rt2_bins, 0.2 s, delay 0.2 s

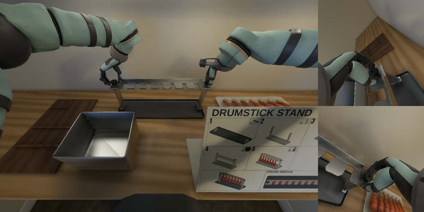R 562 -225 1069, 0 0 -100, 97 -26 0, 30, tips 12 18 104, 20 61 105, 5 61 105. L 566 201 1070, -1 0 -100, 25 -97 0, 31, tips 13 -18 104, 20 -61 105, 5 -61 105. Base. Head 0 38. Camera 160 -1 1344, 68 0 -73, 0 -100 0

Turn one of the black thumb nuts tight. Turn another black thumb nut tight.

0 128 128 128 128 129 120 195 128 129 128 128 128 128 128 126 128 128 129 128 128 128 121 231 128 126 128 128 130 128 128 130 128 128 128 128 128 128
